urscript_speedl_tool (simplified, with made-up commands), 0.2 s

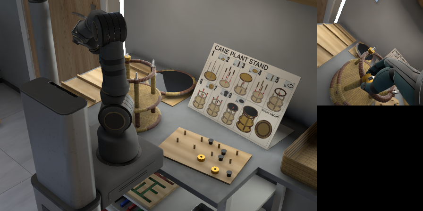R -187 763 1469, 1 100 0, 77 0 64, 22, tips 13 22 105, 18 57 106, 4 57 105. Base. Camera 1005, 0 53 84, 100 -1 0

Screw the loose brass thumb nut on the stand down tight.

speedl(in_tool([-0.002, 0.001, -0.002, 0.03, 0.02, 0.52]), a=5)
rq_move(235)
set_thumb([0.000, 0.011, -0.003])
set_index([0.000, -0.007, -0.003])
set_middle([0.000, 0.000, 0.000])
set_base([0.000, 0.000, 0.00])
